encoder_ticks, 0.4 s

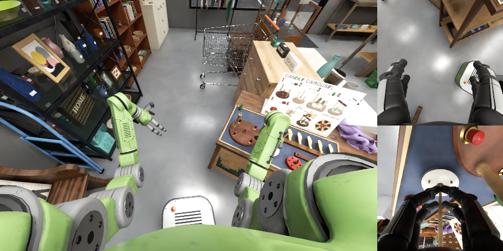R joints 35 -10 43 85 113 128 94, 386 -522 76, -2 -42 -91, 100 -4 -1, 0, tips 18 -5 147, 18 8 147, -18 11 147, -18 -12 147. L joints 7 18 12 97 145 152 153, 560 142 128, 19 -42 -89, -88 -47 3, 126, tips 18 74 147, 18 -74 147, -18 -74 147, -18 74 147. Torso joints 761. Base. Camera 105 -8 737, 57 -6 -82, -10 -100 0
2448,1930,2534,3010,3334,3501,3121,0,18,-5,147,18,8,147,-18,11,147,-18,-12,147,2123,2253,2179,3153,3695,3782,3791,126,18,74,147,18,-74,147,-18,-74,147,-18,74,147,761,0,0,2048

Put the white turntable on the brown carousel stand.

2449,1928,2555,3008,3316,3528,3098,0,18,-1,145,18,4,145,-18,4,145,-18,-4,145,2123,2253,2179,3153,3695,3782,3790,126,18,74,147,18,-74,147,-18,-74,147,-18,74,147,761,0,0,2048
